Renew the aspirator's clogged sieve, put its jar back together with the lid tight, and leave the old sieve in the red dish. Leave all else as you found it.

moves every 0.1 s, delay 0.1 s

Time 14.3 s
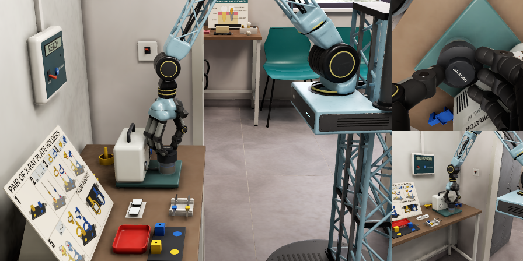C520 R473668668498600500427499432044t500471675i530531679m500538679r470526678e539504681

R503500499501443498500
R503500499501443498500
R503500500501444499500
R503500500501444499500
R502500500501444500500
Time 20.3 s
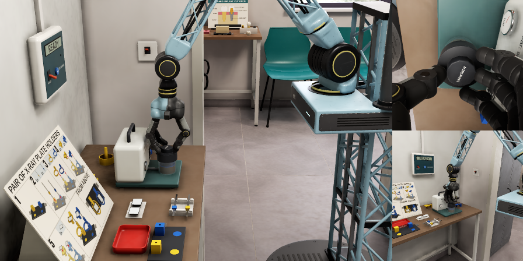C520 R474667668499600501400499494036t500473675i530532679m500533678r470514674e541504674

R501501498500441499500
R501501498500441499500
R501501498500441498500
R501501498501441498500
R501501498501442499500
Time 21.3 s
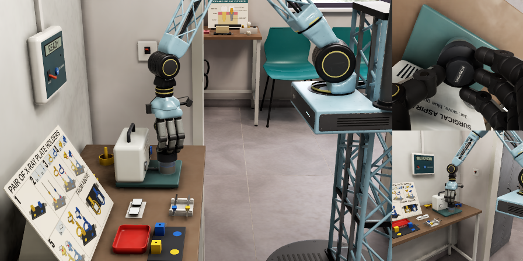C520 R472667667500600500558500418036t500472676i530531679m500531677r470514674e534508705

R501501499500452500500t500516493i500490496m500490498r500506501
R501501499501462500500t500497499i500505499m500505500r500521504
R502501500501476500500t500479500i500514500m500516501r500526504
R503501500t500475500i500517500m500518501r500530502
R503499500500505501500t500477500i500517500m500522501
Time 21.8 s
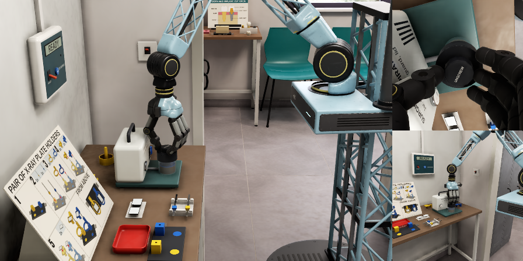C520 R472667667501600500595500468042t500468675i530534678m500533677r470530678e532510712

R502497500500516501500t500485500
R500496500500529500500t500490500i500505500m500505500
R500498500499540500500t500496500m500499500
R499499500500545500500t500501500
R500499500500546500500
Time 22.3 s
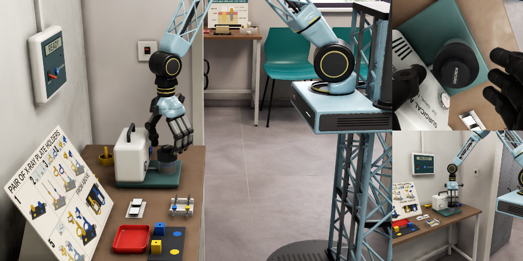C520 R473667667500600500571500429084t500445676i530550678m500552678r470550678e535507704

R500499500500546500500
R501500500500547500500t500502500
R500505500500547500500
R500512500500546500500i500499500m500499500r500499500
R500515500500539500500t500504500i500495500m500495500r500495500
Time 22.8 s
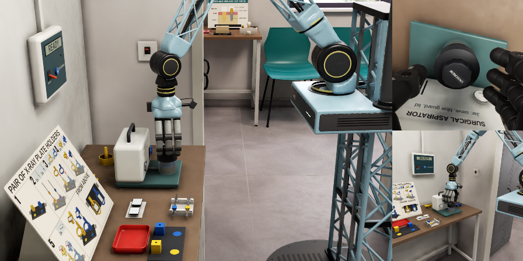C520 R473667667500600500502500400081t500447676i530550678m500551678r470550678e536505695

R501513500500529500500t500508500i500492500m500492500r500492500
R500508501500516500500t500511500i500490500m500490500r500489500
R500503501500506500500t500512500i500489500m500489500r500489500
R501500501t500512500i500489500m500494500r500490500
R501500502t500506499i500498499m500496499r500499500
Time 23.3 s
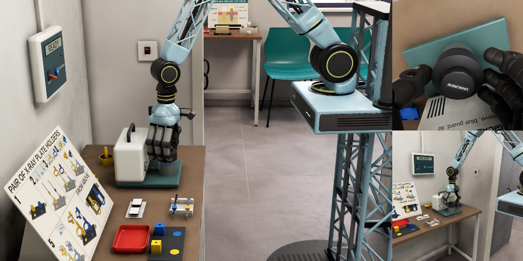C520 R473672667500600500458500409064t500455676i530541678m500543678r470540678e534507688

R501500502500491500500t500514497i500496498m500490498r500497499
R500500502500481500500t500523494i500493498m500483497r500492498
R500500501500467500500t500523494i500492498m500482497r500491498
R499499500500456500500t500526493i500490498m500477496r500487497
R498499500501450500500m500476496r500486498
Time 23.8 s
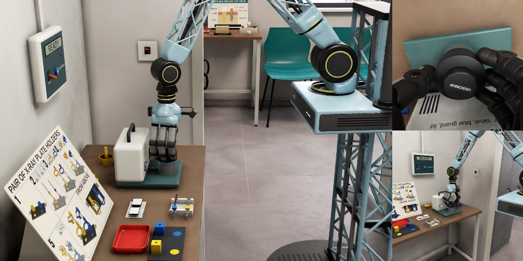C520 R473672668500600499492499400061t500460675i530532676m500545678r470536677e533508695

R498499499501449500500i500493499
R498498499499457500500r500487498
R498496499497468499500
R499496499498481499500
hold
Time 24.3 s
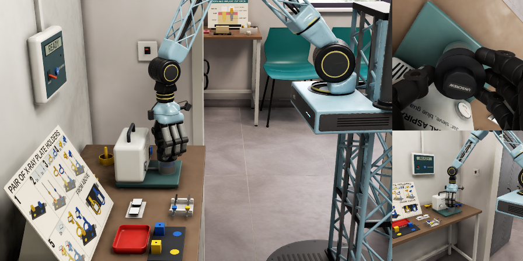C520 R472672668501600498559498419061t500460675i530530677m500544678r470535678e531510706

hold
hold
hold
hold
R500491500
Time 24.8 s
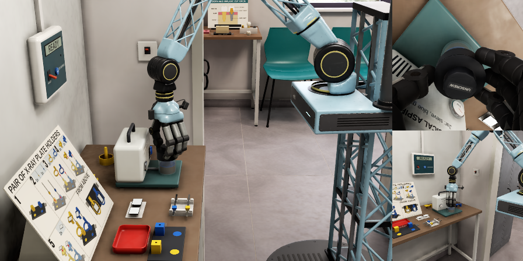C520 R472671667502600498564498423061t500460675i530530677m500544678r470535678e531511707

R501483502
R503476507
R506478515500501499500
R511492529499503499500
R516510543499504500500
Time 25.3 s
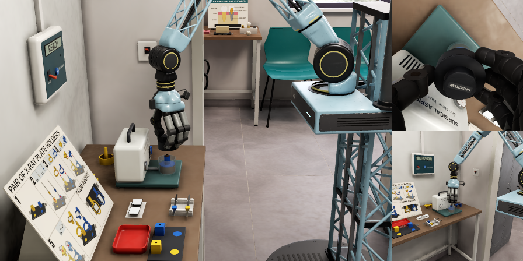C520 R475663673502600498562497422061t500460675i530530677m500544678r470535678e538505712

R519521551500505500500
R520523552500505500500
R521523552500505500500
R520524551500505500500
R516527542501505499500
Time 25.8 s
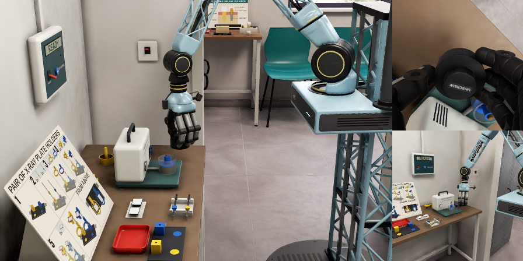C520 R485674700501600497555497417061t500460675i530530677m500544678r470535678e540506724

R512530531501505499500
R507529517501504500500
R503523507500503500500
R501513501
hold
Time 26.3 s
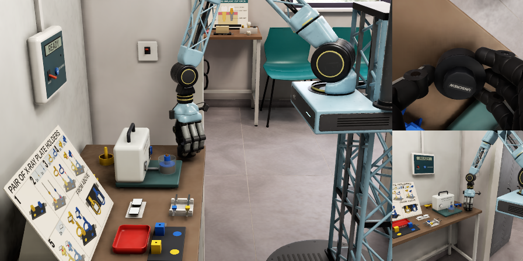C520 R489687709502600497550496413061t500460675i530530677m500544678r470535678e534513728

R500500500
hold
hold
R500502500
R500504500
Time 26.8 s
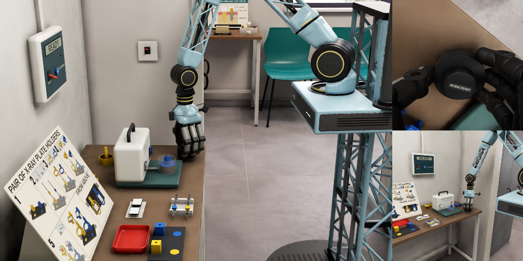C520 R489687709502600497550496413061t500460675i530530677m500544678r470535678e533513727

R500506500
R500506499
R500506499
R500505500
R500500500
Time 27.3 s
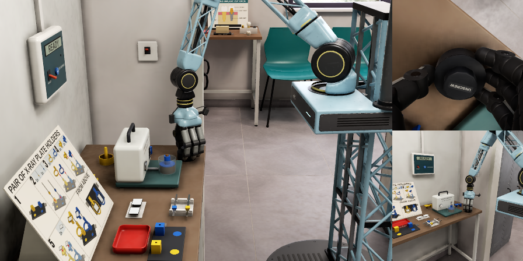C520 R489690709502600497550497413061t500460675i530531677m500544678r470535678e531515726

hold
hold
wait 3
Rt500523495i500495499m500478496
Rt500511500i500503501m500484499r500500501
Rt500494506i500528507m500505504r500527505
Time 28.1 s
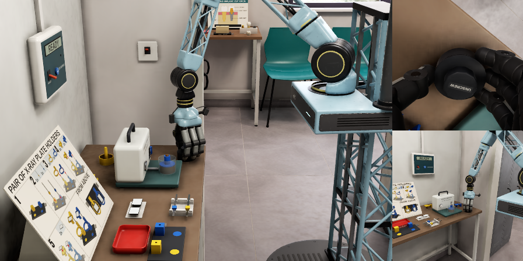C520 R489690708502600497550497413061t500460675i530531677m500544678r470535678e531515727

Rt500466506i500564498m500530504r500564495
Rt500450500i500576486m500540499r500575483
R500500500t500456496i500559480r500554481
Ri500531484m500521495r500527486
Rt500488495i500516489r500512492
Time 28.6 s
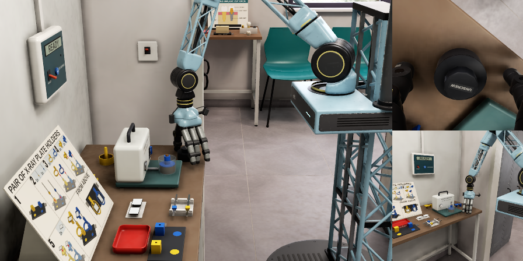C520 R489690708502600497550497413144t500415679i530611667m500583680r470612667e531515727

Rt500494497i500511491r500510492
R500499500t500498498m500500499r500508493
R500494500t500503499m500495500
R500487501t500507500m500492500
R500478500t500509500m500490500
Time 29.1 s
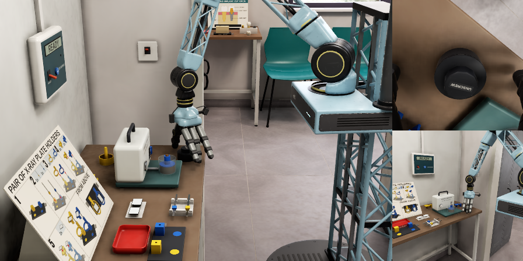C520 R489688709502600497550497413152t500411676i530625657m500586678r470624657e533513727

R501472500500502501500t500510500m500490500
R501472500501512502500t500510500m500489500
R500475500501524503500t500508500m500489500
R500477499500531503500t500506500m500489500
R501476500500533504500t500506500m500489500
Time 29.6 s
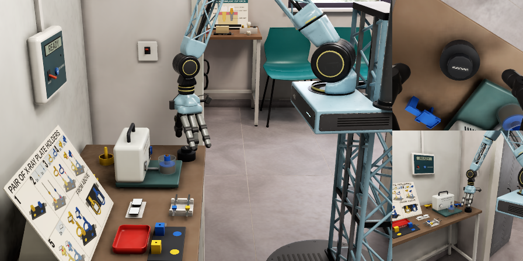C520 R488675709498600498529499404122t500425677i530625657m500569678r470625657e544503722

R501476500499534504500t500507499m500489499
R501477497499534504500t500508499m500489499
R501481495498533504500t500508499m500489500
R502485490498533505500t500508500m500489501
R503490486497533505500t500509500m500488495
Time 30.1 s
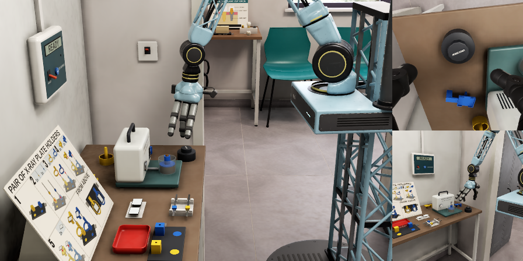C520 R489664707490599500468496405095t500434676i530625657m500553678r470625656e554494709

R503493482497533505500t500510500m500488489
R503496480496532505500t500510500m500489485
R503499478496530505500t500510500m500490487
R502500478495530505500t500509498m500490492
R501500479495530505500t500510494m500490497
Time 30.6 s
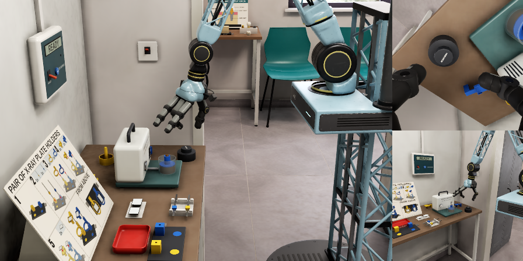C520 R490662697481598502422486439064t500447676i530625657m500534662r470625657e557491694

R500500479494530505500t500511488m500494499
R498501478494531505500t500511485m500495500
R496501479493532505500t500510487m500495500
R494500479492532506500t500509492
R493500480492532507500t500508497
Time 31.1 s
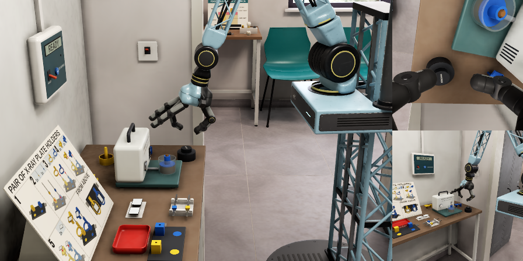C520 R489662687474597504404475487039t500463661i530625657m500525660r470625656e559491681

R492500480491532507500t500506500
R490500480491531506500t500506501
R489500482490531506500t500502501m500499500
R487500482489531507500t500504499i500497502m500495498r500498502
R486500482489531507500t500501500i500499500m500500499r500500501
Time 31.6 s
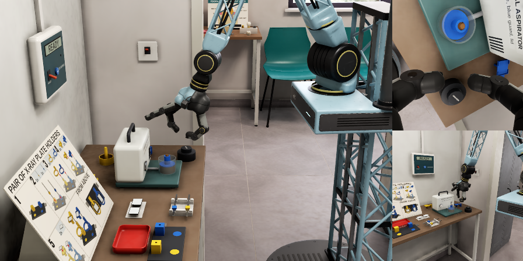C520 R483662677465594506421467552027t500472658i530625657m500522660r470625657e559494667

R484500483489530507500m500500499
R483500483488530507500t500502500i500502499m500503501
R484502485487530508500t500502500
R487506489487530508500m500501501
R491511493487529507500
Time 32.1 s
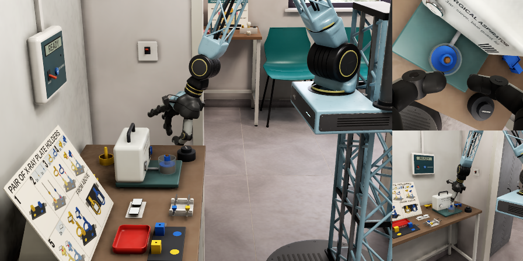C520 R475662668457590508466476591025t500474658i530625656m500522660r470625657e556497662

R495516496487526507500e474508525
R499517499488523507500e473509528
R500514500490517505500e478509523
R500509499493511503500e485506516
R501505499497505502500
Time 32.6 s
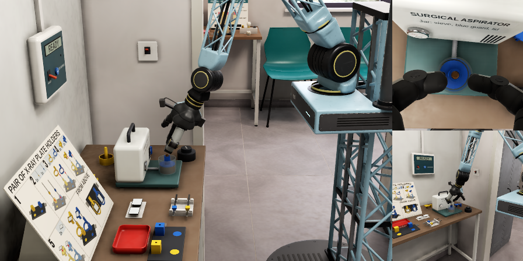C520 R473669667451587510506492600024t500475658i530625657m500523660r470624657e546501671

hold
hold
hold
R499508502
R499516504t500502500m500498500
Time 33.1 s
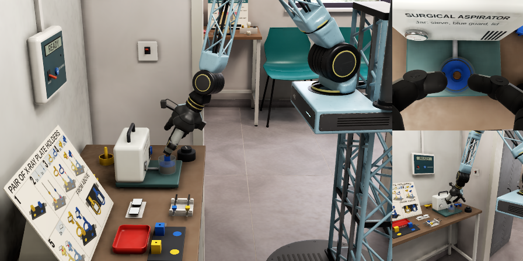C520 R473670667450586510511495599024t500475658i530625657m500523660r470624657e544502672

R499519503t500505500m500495500
R500516502m500495500
R501509500t500504500m500495500
R500504500t500498500m500495500
Rm500495500
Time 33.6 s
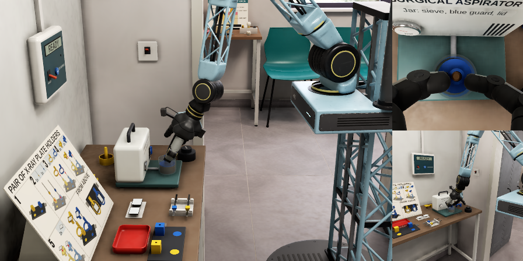C520 R473678668450586510511495599015t500479658i530625657m500518660r470624657e537507674

Rt500499500m500499500
Rt500504499i500499501m500496498r500498502
Ri500496503r500496504
R500499500t500505498i500495504m500495497r500495504
R500492500t500505498i500494505m500494497r500495505
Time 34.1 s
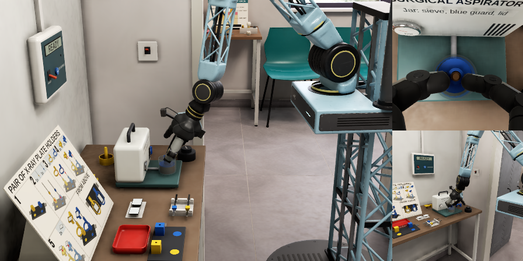C520 R473678668450586510511495599013t500479658i530621660m500515660r470621660e537507675

R500484500i500492506m500493496r500494505
R501475500t500506497i500492506m500492496r500493505
R501470502i500492506m500491495r500495504
R500468509500501499500t500507497i500492505m500490495r500497502
R499472519i500492505r500499500
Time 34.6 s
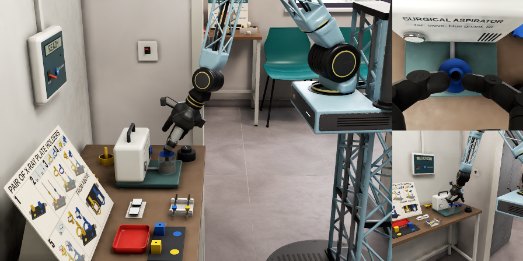C520 R473667668450586509510495599013t500479658i530611668m500515660r470611668e545500674

R498488535500502500500t500508496i500493504m500489494r500498501e510492513
R497505550500503500500i500493504r500495503e493501521
R497514557500503500500i500493504r500492505e483507524
R497515558500503500500e481509524
R498515558500503500500i500496502r500494503e481510523
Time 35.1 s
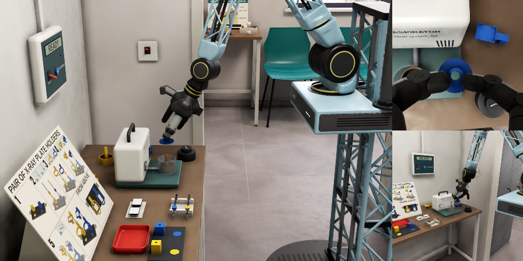C520 R472665690451587511515495599013t500479658i530600674m500515660r470605671e549497681

R498516558500503500500e481512522
R498516557500503500500i500498501r500496502e481512526
R498515555500503500500i500498501r500495502e482512534
R498519547500503500500
R498525536500504500500
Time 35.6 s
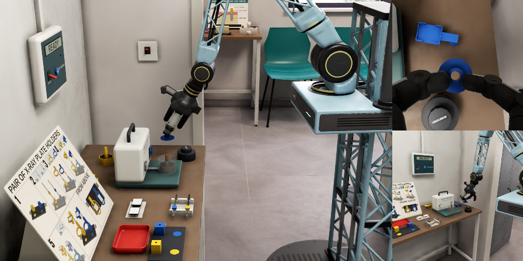C520 R471675722452587514520496598013t500479658i530597676m500515660r470597675e537505700

R499526521i500499500r500498501
R500523508501502500500
R500513502
R500505499
hold
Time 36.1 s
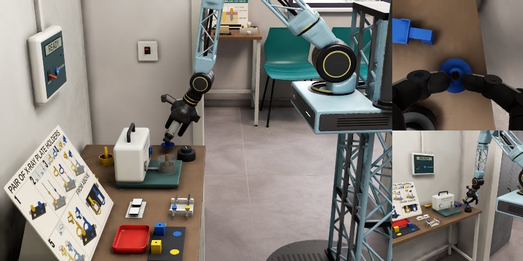C520 R471684727453587516524495597013t500479658i530595676m500515660r470595676e529512704

hold
R500505500
R501511500
R501514500
R500512499t500506497i500499500m500491496
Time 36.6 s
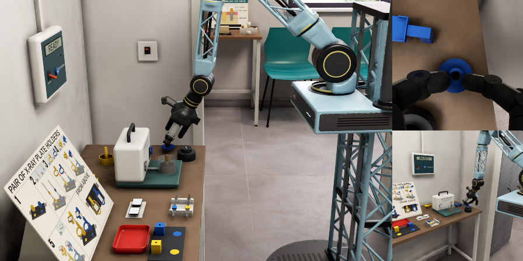C520 R471687727453587516524495597013t500479658i530596676m500515660r470595676e527514704

R500507499t500502499m500497499
R500503500t500499500i500501500m500501500
Ri500501500
Rt500498500m500501500
Rt500497500i500508496m500504500r500508496
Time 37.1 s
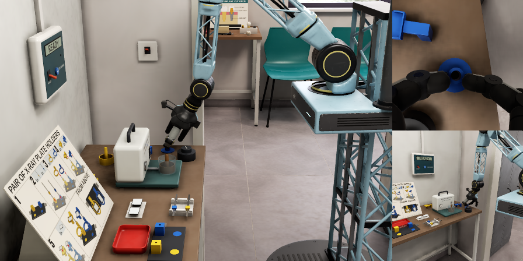C520 R471690727453587516524495597014t500478658i530596676m500516660r470595676e525517704

Rt500497500i500517490m500506500r500517491
Rt500499500i500520488r500523486
Ri500516489r500516489
R501499500i500513490m500501500r500512491
R501490500i500509493r500508493
